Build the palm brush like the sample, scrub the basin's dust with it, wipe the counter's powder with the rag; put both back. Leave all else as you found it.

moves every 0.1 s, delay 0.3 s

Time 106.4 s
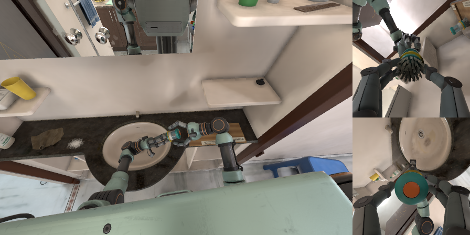C554 R497643326414551510535571439068t500457646i512542647m488541646e556630243 L487648326592462512518567572039t500528645i512472646m488472646e440628251

Rt500504500i500496500m500496500
Rt500512500i500488500m500488500
Rt500512500i500488500m500488500
Rt500512500i500488500m500488500
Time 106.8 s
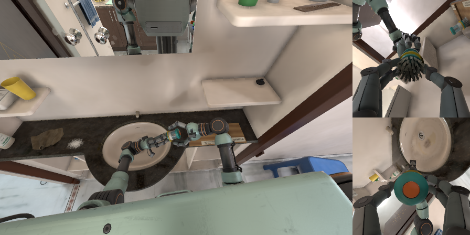C554 R497643326415551511535571440067t500457646i512542647m488541646e555630242 L487648326592462512518567572039t500528645i512472646m488472646e439627251

Rt500512500i500488500m500488500
Rt500512500i500488500m500488500
Rt500505498i500498499m500497499
Rt500514494i500492496m500490496
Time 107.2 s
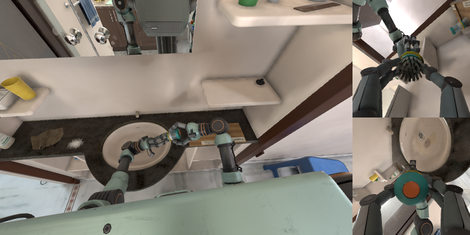C554 R497643326415551511535571440041t500471646i512529647m488528647e556630242 L487648326592462512518567572039t500528645i512472646m488472646e439627251

Rt500524490i500484494m500483494
Rt500525490i500482494m500481494
Rt500525491i500481495m500480494
hold
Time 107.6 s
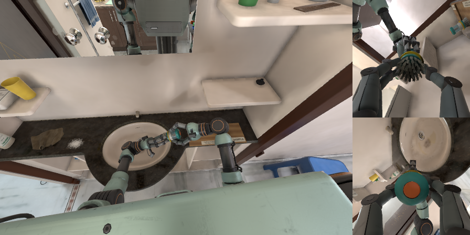C554 R497643326415551511535571440037t500473645i512527646m488527647e555630243 L487648326592462512518567572039t500528645i512472646m488472646e439627251

hold
Lt500488497i500510498m500510498
Lt500501500i500501500m500501500
Lt500501500i500499500m500499500
Lt500502500i500497500m500497500
Lt500503500i500496500m500496500
Lt500508500i500492500m500492500
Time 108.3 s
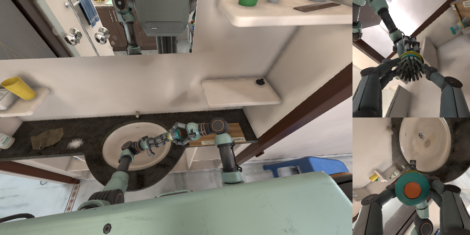C554 R497643326415551511535571440036t500474645i512527646m488527647e556630243 L487648326592462512518567572042t500530645i512472646m488472646e439627251

Lt500516500i500484500m500485500
Lt500515500i500485500m500485500
hold
hold
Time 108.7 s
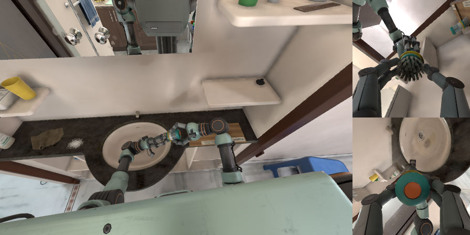C554 R497643326415551511535571440036t500474645i512527646m488527647e556630242 L487648326592462512518567572050t500534645i512467646m488467646e439627251

hold
hold
hold
hold
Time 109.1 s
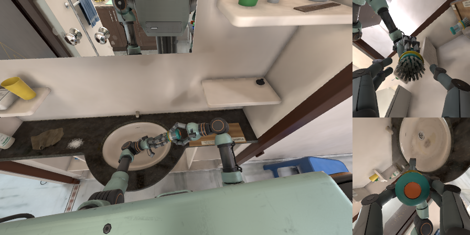C554 R497643326415551511535571440036t500474645i512527646m488527647e556630242 L487648326592462512518567572079t500548645i512453646m488453646e439627251

R502498499 L497500498
R505497499 L491502498
R509496500501499499500 L484505497500500501500
R512496501503498498500 L479506496499499504500
R514498502508494496500 L475507495498497508500
R513502502514490493500 L475506495497495512500
R512506502518487491500 L475504494496495516500
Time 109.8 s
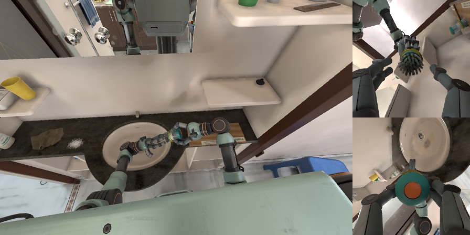C554 R499643326415552511536572440036t500474645i512527646m488527647e558630243 L483649325592462512518567572079t500548645i512453646m488453646e437627252

R511507503520485490500 L475503494495494517500
R512507503520483489500 L475503495495494518500
R512507503520482489500 L475503495495494518500
R512508503519481490500 L476503495496494517500
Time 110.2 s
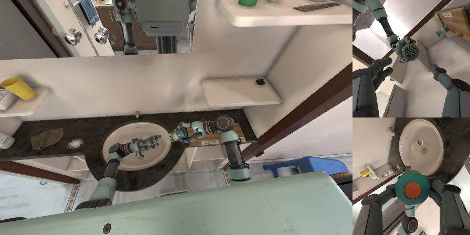C554 R504644327419558510549576459036t500474645i512527646m488527647e563630246 L473652324596479519502571570079t500548645i512453646m488453646e429629243

R512508504518480490500 L476504495496494517500
R512507503518480490500 L476504495495494518500
R511507503517480490500 L475504495495494518500
R511508503517479490500 L476503495496494517500
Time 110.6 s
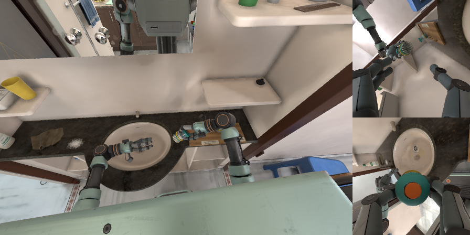C554 R510647329427568507567574496036t500474645i512527646m488527647e565630249 L462655323596506528477573564079t500549645i512453646m488453646e420628231

R511508503516479490500 L476503495496494517500
R512508503515478491500 L476504495495494518500
R512507503515477491500 L477504495495494518500
R513507503514477491500 L477504496495494518500
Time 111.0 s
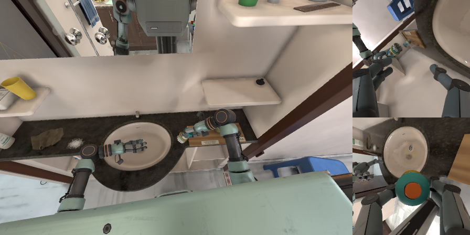C554 R515652331437578504573557539036t500474645i512527646m488527647e564629253 L450658321587535535450567555079t500549645i512452646m488453646e408623222

R512507503513477491500 L477504496495495518500
R511508504513476491500 L477504496495495518500
R511508503512475491500t500524491i500481494m500479493 L477504495496494518500
R512508503511475491500 L477504495496494518500
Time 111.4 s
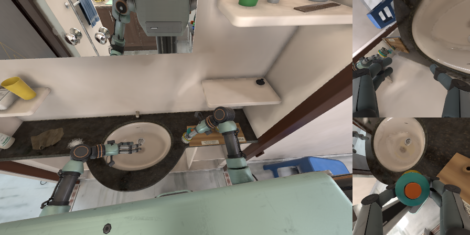C554 R520655332446584502562539568036t500474645i512527646m488527647e563629256 L441660320573557539432556547079t500549645i512452646m488453646e402620218

R512507503510475492500 L478504495495495518500
R512507503510474492500 L478504496495494518500
R512508503509474492500 L477505497495494518500
R511507503507477493500 L477505496495494518500
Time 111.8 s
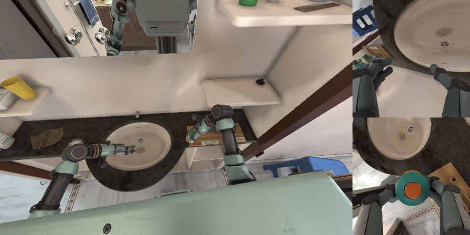C554 R525659334457590500538518591036t500474645i512527646m488527647e561629258 L430662318552575539416538538079t500549645i512452646m488453646e397617216

R509505502505481495500 L478505496495495518500
R506504501504486496500 L481504496495495516500
R504502500503490497500 L486503497496496513500
R503500500502495498500 L491501498498498508500
